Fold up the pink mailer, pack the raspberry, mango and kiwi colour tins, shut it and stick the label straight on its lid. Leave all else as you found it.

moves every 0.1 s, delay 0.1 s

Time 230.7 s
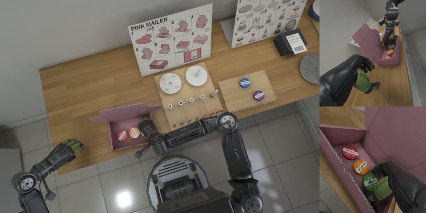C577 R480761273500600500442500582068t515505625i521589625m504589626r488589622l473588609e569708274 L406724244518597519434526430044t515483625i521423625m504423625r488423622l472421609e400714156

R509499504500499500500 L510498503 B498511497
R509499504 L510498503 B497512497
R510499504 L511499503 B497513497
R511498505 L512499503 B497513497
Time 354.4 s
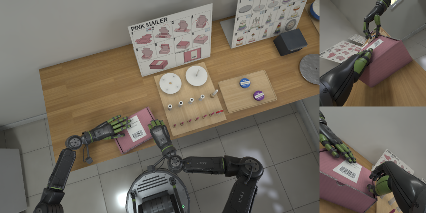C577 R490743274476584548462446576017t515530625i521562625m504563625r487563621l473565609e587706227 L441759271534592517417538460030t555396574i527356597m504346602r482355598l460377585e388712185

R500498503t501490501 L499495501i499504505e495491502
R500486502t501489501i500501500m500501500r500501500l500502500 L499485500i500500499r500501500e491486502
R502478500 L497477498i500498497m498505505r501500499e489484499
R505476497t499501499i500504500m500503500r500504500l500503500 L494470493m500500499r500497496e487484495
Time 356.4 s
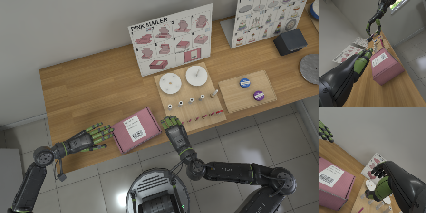C577 R508715271476585548463447576057t515511624i521583625m504583625r487584622l472586609e605686217 L427728256532593516416536459030t555396574i526356597m504347602r483359602l460377585e370695170

R507492498m500501500
hold
hold
hold
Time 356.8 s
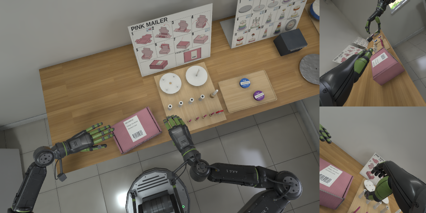C577 R510713270476585548463447576060t515510624i521584625m504584625r487585621l472587609e607685216 L427728256532593516416536459030t555396574i526356597m504347602r483359602l460377585e370695170

hold
hold
hold
hold
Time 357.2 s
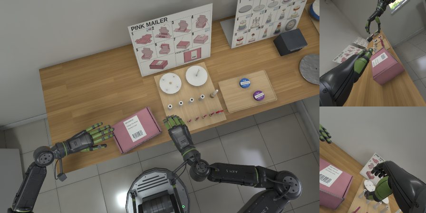C577 R510713270476585548463447576060t515510624i521584625m504584625r487585621l472587609e607685216 L427728257532593516416536459030t555396574i526356597m504347602r483359602l460377585e370695170

hold
hold
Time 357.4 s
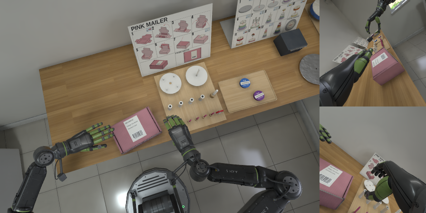C577 R510713270476585548463447576060t515510624i521584625m504584625r487585621l472587609e607685216 L427728256532593516416536459030t555396574i526356597m504347602r483359602l460377585e370695170

hold
hold
hold
R500499498
hold
hold
hold
hold
hold
hold
R500499499
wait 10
R500499499
done
